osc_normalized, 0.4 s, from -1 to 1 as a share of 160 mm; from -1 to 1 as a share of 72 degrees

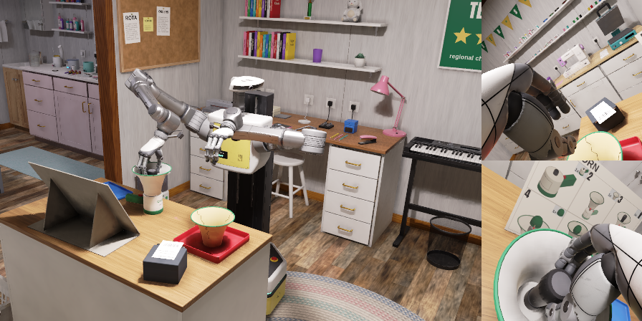R 616 -114 182, -1 -1 -100, 95 -31 -1, 49, tips 13 18 134, 26 84 135, 7 83 135, -11 43 71. L 624 190 298, 49 8 -87, -85 -15 -50, 32, tips 15 -26 134, 25 -75 135, 7 -75 135, -11 -76 131. Base. Camera 2044 1039 881, -84 -43 -33, -46 88 3

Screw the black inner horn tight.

[0.006, -0.008, -0.003, -0.002, -0.006, 0.464, 0.05, 0.000, 0.000, 0.000, 0.000, 0.000, 0.000, 0.000, 0.000, 0.000, 0.000, 0.000, 0.000, 0.000, -0.005, 0.001, 0.000, 0.000, 0.000, 0.37, 0.000, 0.000, 0.000, 0.000, 0.000, 0.000, 0.000, 0.000, 0.000, 0.000, 0.000, 0.000, 0.000, 0.000, 0.000]
